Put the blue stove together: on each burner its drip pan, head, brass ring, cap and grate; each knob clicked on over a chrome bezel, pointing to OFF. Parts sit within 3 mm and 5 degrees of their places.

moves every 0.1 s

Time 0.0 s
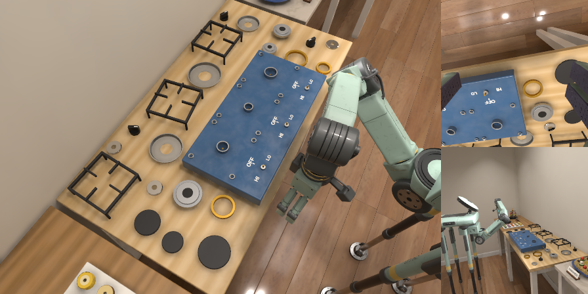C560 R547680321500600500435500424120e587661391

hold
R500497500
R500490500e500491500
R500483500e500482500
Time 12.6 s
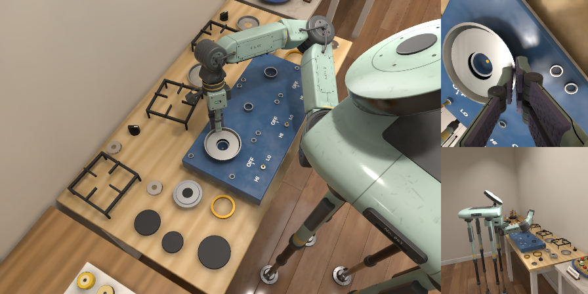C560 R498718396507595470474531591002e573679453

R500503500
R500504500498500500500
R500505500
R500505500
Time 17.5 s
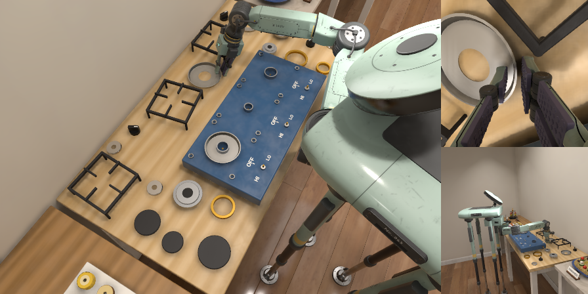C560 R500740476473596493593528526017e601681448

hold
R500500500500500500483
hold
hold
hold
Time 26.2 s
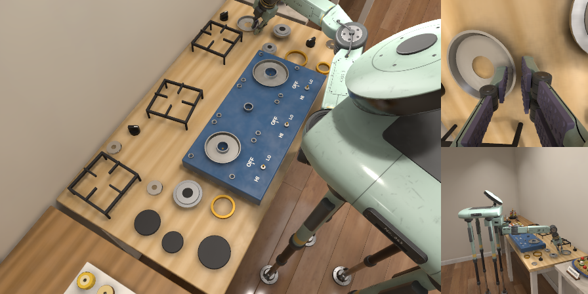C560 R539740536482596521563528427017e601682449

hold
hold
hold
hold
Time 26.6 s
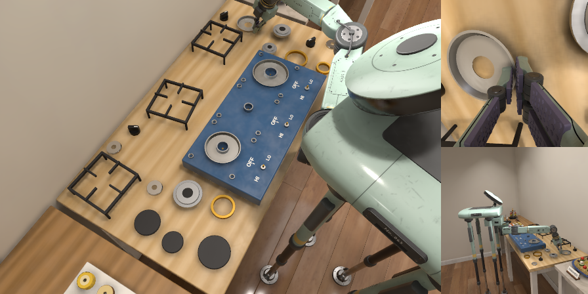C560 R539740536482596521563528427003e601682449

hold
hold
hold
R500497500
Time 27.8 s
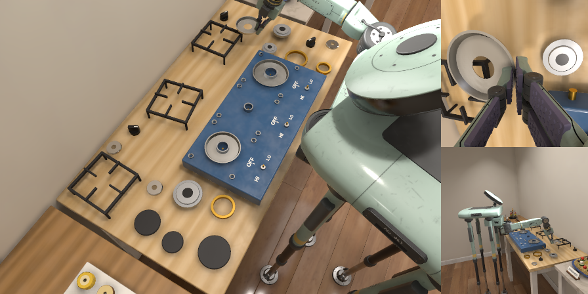C560 R538719508477596516581528449003e616673439

R498493435499479500500
R498495434498479500500
R498496435498479500500
R498496433499479500500
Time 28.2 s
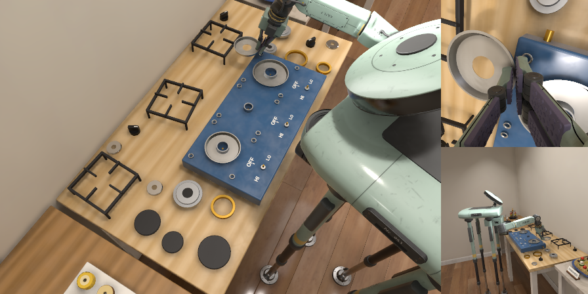C560 R537717479474596508593528476003e628673429

R498496434499479500500
R499498435498479500500
R499499436498480500500
R498499436499480501500
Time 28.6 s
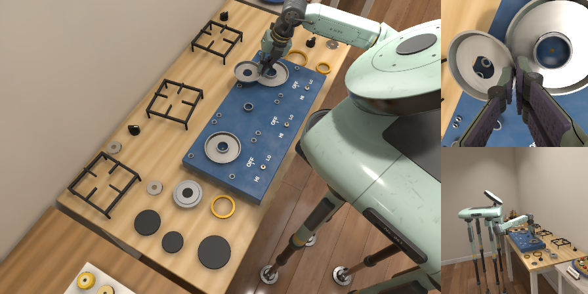C560 R537715451473596500596527505003e636675422

R498500437499480501500
R499501442498482500500
R499502454498485500500
R499503468499489500500
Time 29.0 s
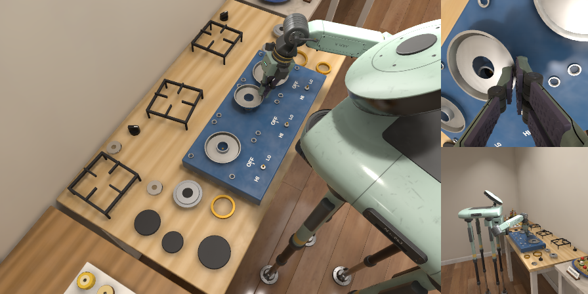C560 R536716428474596492592527529003e639677420

R499504482499494500500
R499504492
R499502498499499501500
hold
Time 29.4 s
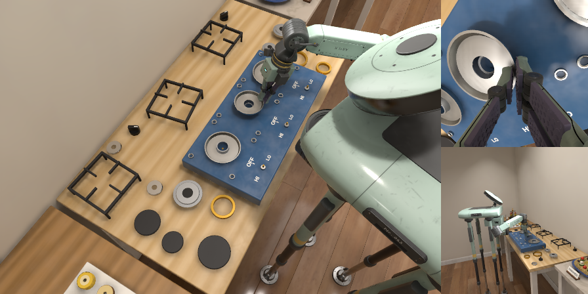C560 R536717425474596490591528532003e640679420

hold
hold
R500501500
R500503500
R500504500
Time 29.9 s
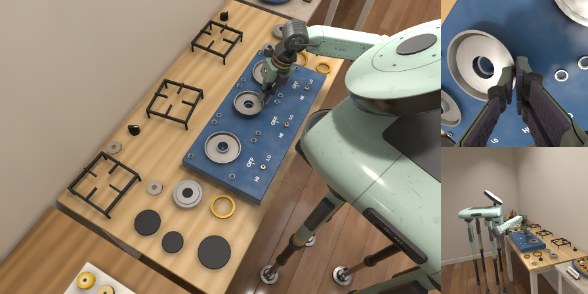C560 R536718425474596490591528532003e640679420

R499503500
R499503500
R500504500
R501505500
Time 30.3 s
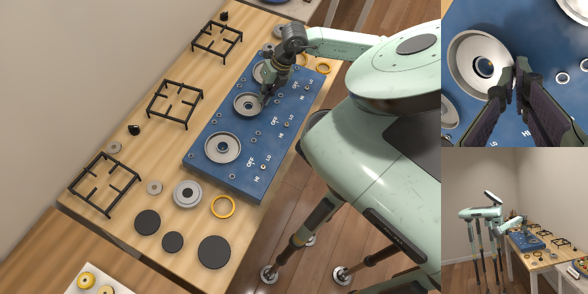C560 R536720425474596490591528532003e640680421

R500505500
R500505500
R500505499
R500504500
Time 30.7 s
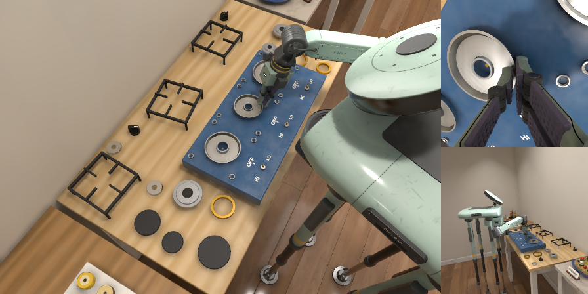C560 R536722425474596490591528532003e640681421

R500504500
R500505500
R500505500
hold
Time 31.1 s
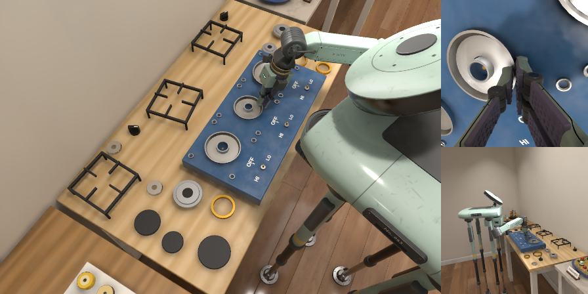C560 R536724425474596490591528532003e640682421

hold
R500500500500500500510
R500500500500500500509
hold
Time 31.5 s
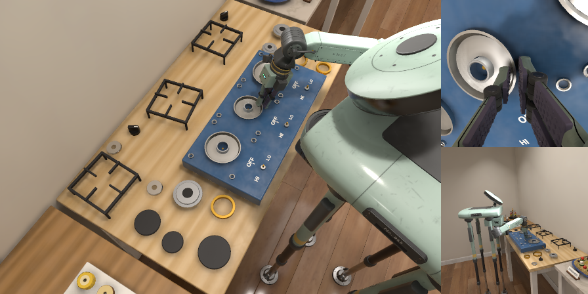C560 R536724425474596490591528532014e640682421

hold
R500499500
R500490500
R500481500
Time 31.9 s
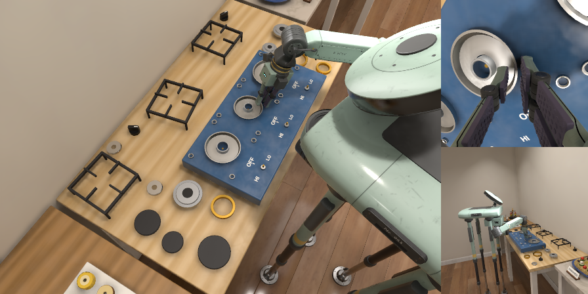C560 R536721425474596490591528532015e640681421

R500485500
hold
R500500500
hold
R500499500500500500540
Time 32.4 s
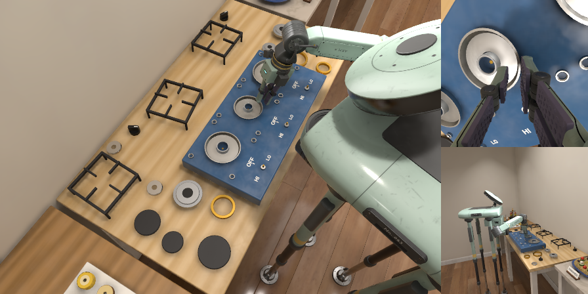C560 R536719425474596490591528532015e640679420

R500496502500500500540
R501493506500500499540
R505491517501499498540
R509492531501498498540
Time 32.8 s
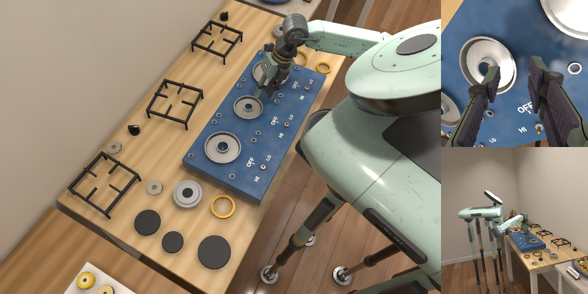C560 R537716430475597491591526533040e639678421

R513495546501498497540
R515498555502498496540
R516500558502497496539
R517500561502497495500
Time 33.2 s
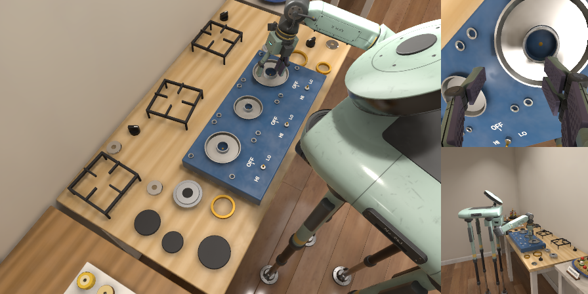C560 R544715454481598491590521537075e636680425

R516502561503497495500
R516503560503497495500
R517506560503498495500
R517510560503498496500
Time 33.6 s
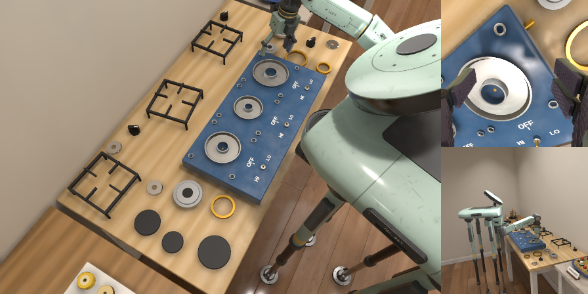C560 R551716480488599493590514541092e629680431

R516512561503497496500
R516514560504497495500
R516514558504498495500
R516514559504498496500
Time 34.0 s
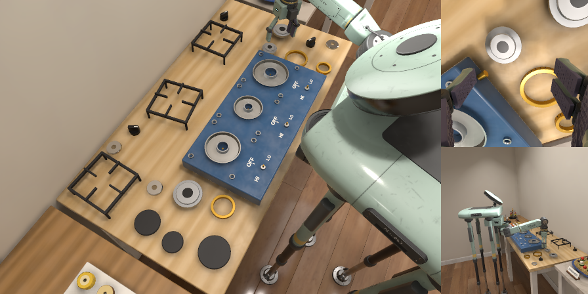C560 R558722506494600496589507545092e619682440

R515513557503497496500
R514513553503497496500
R511513544504498496500
R509514534
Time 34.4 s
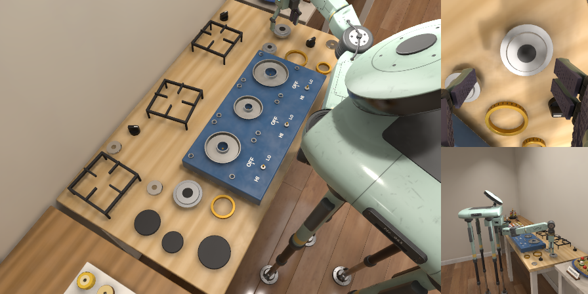C560 R564728527499600498587502548092e605684448

R505511520503499498500
R501509509502499499500
R500505503
hold
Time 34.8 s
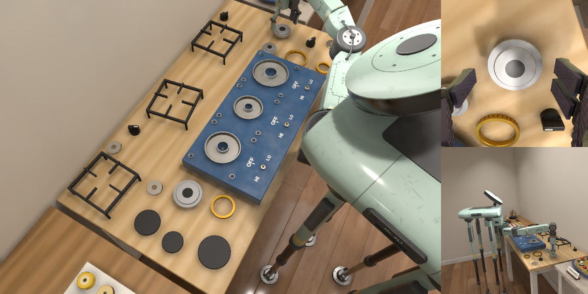C560 R565731531500600500587500549092e601686450

hold
R500508501
R500516501
R500517501
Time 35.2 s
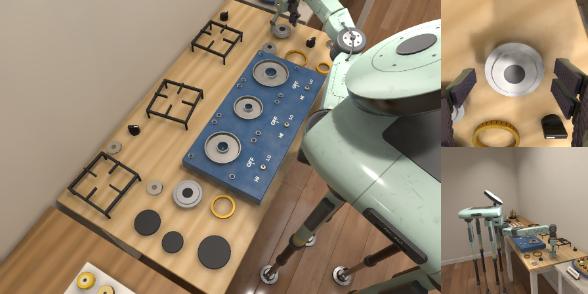C560 R565736531500600500587500549092e602688450

R500513500
R500507500
hold
hold
R500500500500500500478
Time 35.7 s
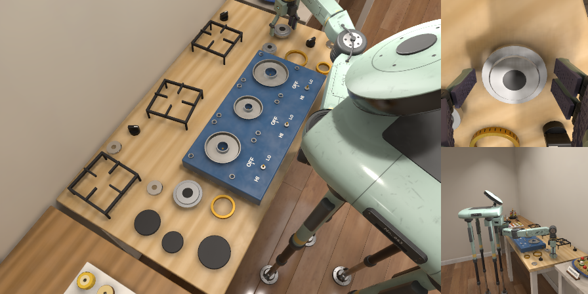C560 R565738531500600500587500549092e602690450

hold
hold
hold
hold
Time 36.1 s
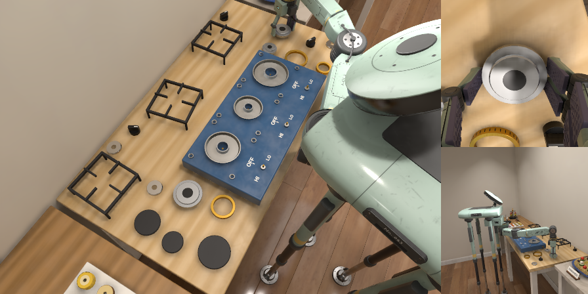C560 R565738531500600500587500549075e602690450

hold
R500499500
R500494499500500500494
R499488497
